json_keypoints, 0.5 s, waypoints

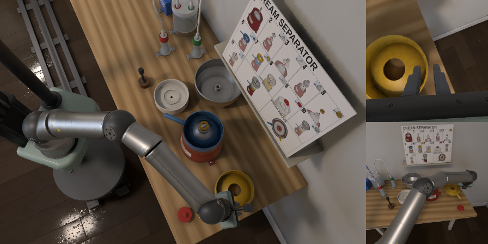R 798 -47 852, 43 22 -88, 45 -89 0, 21. Base. Camera 647 -172 1934, -11 33 -94, 95 31 -1
{"arm": {"points": [746.2, -73.7, 957.2, 788.8, -29.2, 852.2, 807.1, -65.5, 852.1]}, "base": [0.0, 0.0, 0.000]}

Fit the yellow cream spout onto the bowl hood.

{"arm": {"points": [757.5, -66.7, 917.7, 800.5, -22.2, 813.0, 818.8, -58.6, 812.9]}, "base": [-0.1, 0.1, 0.000]}
